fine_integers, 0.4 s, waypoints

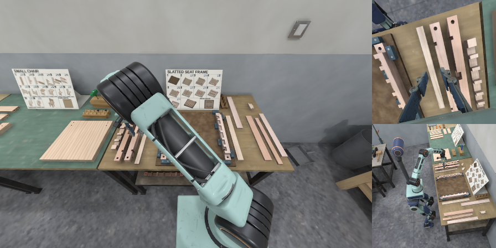R 445 425 96, 1 0 -100, 1 100 0, 40. Base. Head 0 49. Camera -2 135 688, 66 0 -75, 0 -100 0
44513,42525,9643,101,31329,-76,3961,0,0,0,-6,8514

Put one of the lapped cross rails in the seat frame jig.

43208,46376,7678,148,31364,-126,3961,24,-27,0,-14,8490
